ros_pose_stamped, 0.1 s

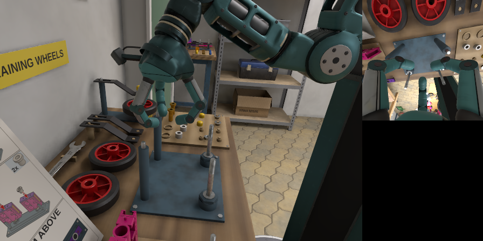R 432 -152 126, -1 0 -100, -96 -28 1, 38, tips 0 -28 137, 23 13 136, -24 14 136. Base. Camera 615 218 329, -46 -78 -43, -87 49 4
pose: {position: {x: 0.4322, y: -0.1518, z: 0.1260}, orientation: {x: 0.799, y: -0.601, z: -0.003, w: 0.002}}
gripper: {position: 0.0379}
thumb: {thumb_x: 0.0000, thumb_y: -0.0275, thumb_z: 0.1369}
index: {index_x: 0.0231, index_y: 0.0133, index_z: 0.1360}
middle: {middle_x: -0.0239, middle_y: 0.0138, middle_z: 0.1361}
base: {forward: 0.0000, left: 0.0000, turn_left: 0.000}

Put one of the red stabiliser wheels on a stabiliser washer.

pose: {position: {x: 0.4904, y: -0.1561, z: 0.1260}, orientation: {x: 0.805, y: -0.594, z: -0.001, w: -0.002}}
gripper: {position: 0.0383}
thumb: {thumb_x: 0.0000, thumb_y: -0.0275, thumb_z: 0.1368}
index: {index_x: 0.0230, index_y: 0.0137, index_z: 0.1360}
middle: {middle_x: -0.0241, middle_y: 0.0138, middle_z: 0.1361}
base: {forward: 0.0002, left: 0.0000, turn_left: 0.000}
